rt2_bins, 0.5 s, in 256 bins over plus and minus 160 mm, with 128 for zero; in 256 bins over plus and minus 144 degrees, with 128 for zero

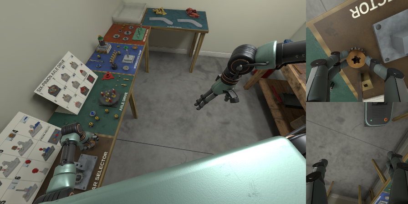R 368 -365 397, 0 0 -100, 0 100 0, 126, tips 0 -75 146, 12 74 147, -12 74 147. L 444 309 50, 0 0 -100, -65 76 0, 33, tips 0 25 145, 12 -25 146, -12 -25 146. Base. Camera 123 -18 884, 54 -14 -83, -25 -97 0

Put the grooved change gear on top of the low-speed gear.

0 128 128 128 128 128 128 0 128 128 128 128 128 128 128 128 128 94 143 187 128 128 159 219 128 128 128 128 128 128 128 128 128 128 128 128
